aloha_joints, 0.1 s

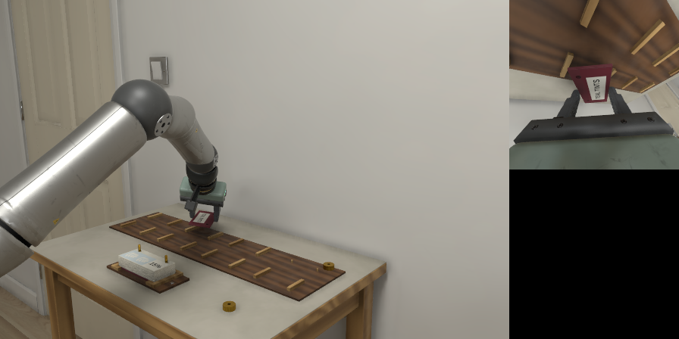R joints 8 52 37 77 -18 28 -9, 732 238 53, 40 41 -82, -56 82 14, 55. Torso joints 441. Base. Camera -134 -690 466, 74 64 -22, 65 -76 -1
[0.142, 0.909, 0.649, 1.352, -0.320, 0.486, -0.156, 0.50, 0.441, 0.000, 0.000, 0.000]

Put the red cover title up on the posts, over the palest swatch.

[0.309, 0.849, 0.798, 1.535, -0.318, 0.479, -0.348, 0.41, 0.441, 0.000, 0.000, 0.000]
